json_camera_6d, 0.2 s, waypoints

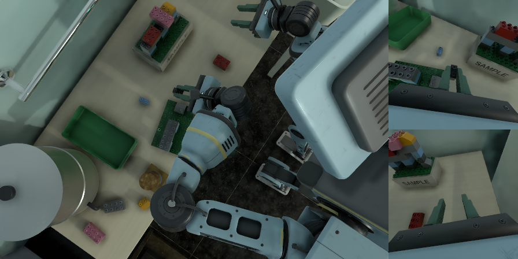R 137 -352 969, -74 -27 62, 40 -91 8, 41. L -43 -113 943, -74 -22 64, 35 -93 8, 15. Base. Camera 1014, -1 -9 -100
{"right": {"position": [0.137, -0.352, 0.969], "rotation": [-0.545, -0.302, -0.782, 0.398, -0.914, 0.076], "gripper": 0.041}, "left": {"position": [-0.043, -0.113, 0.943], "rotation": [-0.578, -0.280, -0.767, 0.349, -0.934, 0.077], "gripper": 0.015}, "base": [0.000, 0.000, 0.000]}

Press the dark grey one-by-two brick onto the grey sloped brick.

{"right": {"position": [0.137, -0.352, 0.969], "rotation": [-0.545, -0.305, -0.781, 0.398, -0.914, 0.079], "gripper": 0.041}, "left": {"position": [-0.043, -0.068, 0.961], "rotation": [-0.580, -0.281, -0.765, 0.341, -0.936, 0.085], "gripper": 0.000}, "base": [0.000, 0.000, 0.000]}
